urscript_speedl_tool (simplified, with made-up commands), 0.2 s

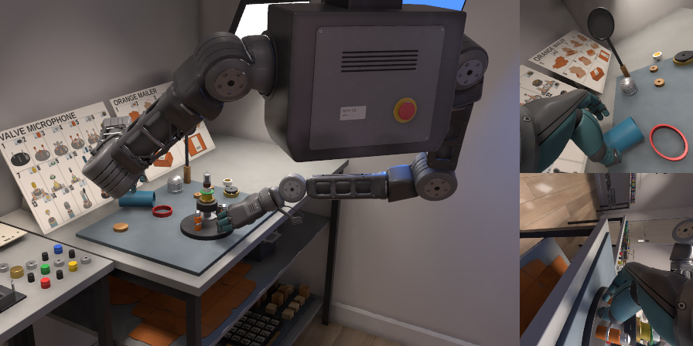R -75 701 1370, -58 62 53, -68 -2 -73, 5, tips 14 33 124, 15 61 125, 6 44 74, -10 40 66. L -345 649 1543, 0 100 0, 0 0 -100, 66, tips 15 -6 124, 23 -88 125, 6 -87 125, -10 -40 66. Base. Camera 738, 1 37 93, 100 -3 0

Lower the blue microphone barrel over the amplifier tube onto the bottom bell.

right: speedl(in_tool([0.000, 0.000, 0.000, 0.00, 0.00, 0.00]), a=5)
right: rq_move(239)
right: set_thumb([0.000, 0.000, 0.000])
right: set_index([0.000, 0.000, 0.000])
right: set_middle([0.000, 0.000, 0.000])
right: set_ring([0.000, 0.000, 0.000])
left: speedl(in_tool([-0.002, -0.005, 0.068, -0.03, 0.03, 0.00]), a=5)
left: rq_move(78)
left: set_thumb([0.000, 0.000, 0.000])
left: set_index([0.000, 0.000, 0.000])
left: set_middle([0.000, 0.000, 0.000])
left: set_ring([0.000, 0.000, 0.000])
set_base([0.000, 0.000, 0.00])
